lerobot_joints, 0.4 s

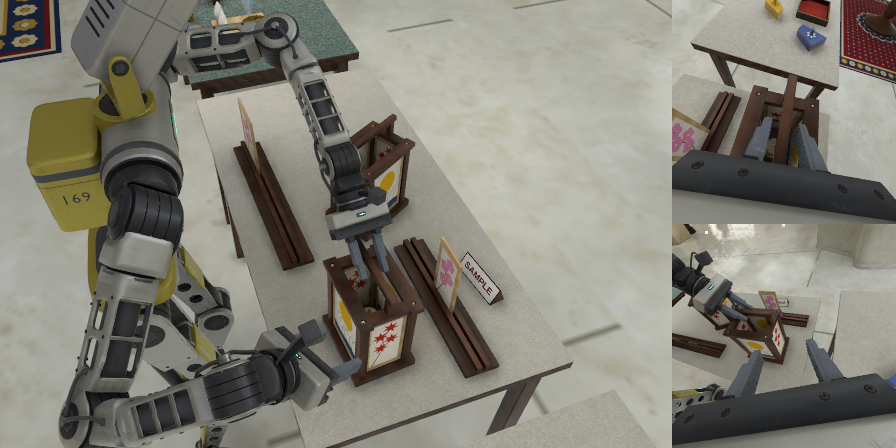R joints -37 42 77 120 -74 88 -37, 283 -452 1101, 71 41 -57, 50 -87 0, 60. L joints 99 -8 -115 80 -75 20 0, 414 -246 997, 9 -71 -69, -99 -13 0, 34. Torso joints 460. Base. Camera 162 -877 1860, 18 65 -74, 96 -27 0
{"right_j1.pos": -37.0, "right_j2.pos": 42.2, "right_j3.pos": 76.8, "right_j4.pos": 120.4, "right_j5.pos": -74.4, "right_j6.pos": 87.8, "right_j7.pos": -37.5, "right_grip.pos": 55, "left_j1.pos": 99.2, "left_j2.pos": -7.8, "left_j3.pos": -114.8, "left_j4.pos": 79.7, "left_j5.pos": -75.3, "left_j6.pos": 20.5, "left_j7.pos": -0.1, "left_grip.pos": 31, "t1.pos": 459.7, "forward.pos": 0.0, "left.pos": 0.0, "turn_left.pos": 0.0}

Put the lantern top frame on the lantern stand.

{"right_j1.pos": -37.0, "right_j2.pos": 42.0, "right_j3.pos": 76.7, "right_j4.pos": 120.5, "right_j5.pos": -74.4, "right_j6.pos": 87.8, "right_j7.pos": -37.6, "right_grip.pos": 55, "left_j1.pos": 108.2, "left_j2.pos": 0.4, "left_j3.pos": -113.2, "left_j4.pos": 91.0, "left_j5.pos": -72.1, "left_j6.pos": 21.6, "left_j7.pos": 1.6, "left_grip.pos": 45, "t1.pos": 460.9, "forward.pos": -0.3, "left.pos": 0.0, "turn_left.pos": 0.0}
